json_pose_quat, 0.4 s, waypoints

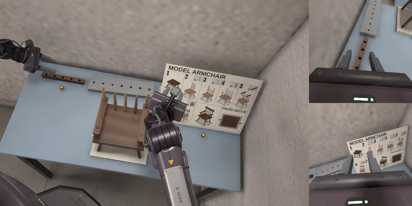R 656 -122 391, 82 22 -52, 26 -96 0, 38. L 548 437 112, 53 -57 -63, -73 -68 1, 46. Base. Camera 222 -270 1191, 40 20 -89, 61 -78 10
{"right": {"position": [0.656, -0.122, 0.391], "rotation": [0.063, -0.864, -0.117, -0.486], "gripper": 0.038}, "left": {"position": [0.548, 0.437, 0.112], "rotation": [0.177, 0.829, -0.355, 0.393], "gripper": 0.046}, "base": [0.000, 0.000, 0.000]}

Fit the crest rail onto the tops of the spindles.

{"left": {"position": [0.531, 0.477, 0.074], "rotation": [0.230, 0.767, -0.450, 0.396]}}
